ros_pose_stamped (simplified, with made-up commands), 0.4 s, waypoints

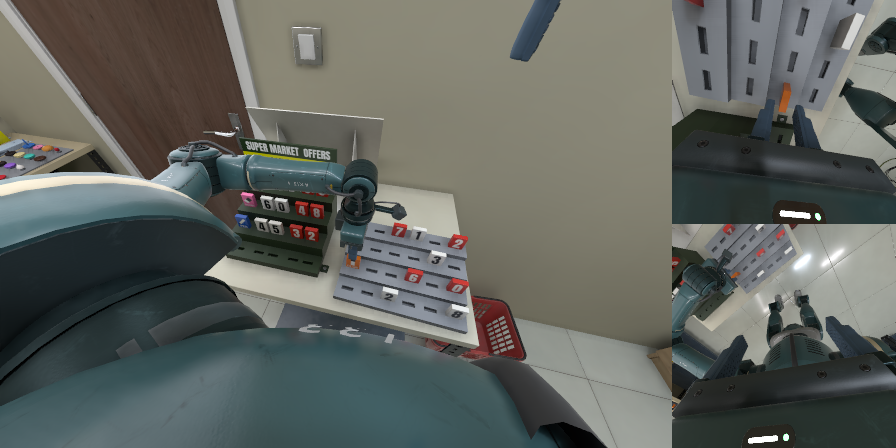R 288 -3 539, 0 0 -100, 0 -100 0, 110. L 388 211 105, 1 -1 -100, -93 -36 0, 27. Base. Head 37 47. Camera 93 48 557, 55 41 -73, 60 -80 0
right_pose: {position: {x: 0.2882, y: -0.0032, z: 0.5390}, orientation: {x: 1.000, y: 0.000, z: 0.001, w: 0.000}}
right_gripper: {position: 0.1100}
left_pose: {position: {x: 0.3876, y: 0.2107, z: 0.1046}, orientation: {x: 0.825, y: -0.565, z: 0.004, w: 0.001}}
left_gripper: {position: 0.0268}
base: {forward: 0.0000, left: 0.0000, turn_left: 0.000}
head: {pan: 0.642, tilt: 0.822}

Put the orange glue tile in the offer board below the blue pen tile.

right_pose: {position: {x: 0.2883, y: -0.0033, z: 0.5390}, orientation: {x: 1.000, y: 0.000, z: 0.000, w: 0.000}}
left_pose: {position: {x: 0.3867, y: 0.2093, z: 0.0668}, orientation: {x: 0.825, y: -0.565, z: 0.005, w: 0.001}}
base: {forward: 0.0000, left: -0.0001, turn_left: 0.000}
head: {pan: 0.639, tilt: 0.820}
